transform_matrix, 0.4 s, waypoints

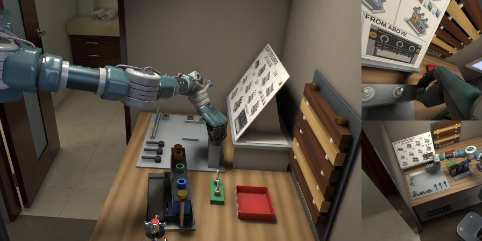R 705 -123 127, 0 0 -100, 50 -87 0, 9, tips 15 34 125, 24 58 126, 6 58 126, -10 40 66, -22 39 60. Base. Camera 125 -987 750, 40 79 -47, 90 -44 2
matrix: 0.866 0.500 0.002 0.705 0.500 -0.866 0.002 -0.123 0.002 -0.001 -1.000 0.127; gripper: 0.009; thumb: 0.015 0.034 0.125; index: 0.024 0.058 0.126; middle: 0.006 0.058 0.126; ring: -0.010 0.040 0.066; little: -0.022 0.039 0.060
base: 0.000 0.000 0.000

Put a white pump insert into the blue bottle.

matrix: 0.866 0.500 0.001 0.705 0.500 -0.866 0.002 -0.123 0.002 -0.001 -1.000 0.127; gripper: 0.000; thumb: 0.016 0.047 0.121; index: 0.023 0.052 0.124; middle: 0.006 0.052 0.123; ring: -0.010 0.040 0.063; little: -0.021 0.039 0.057
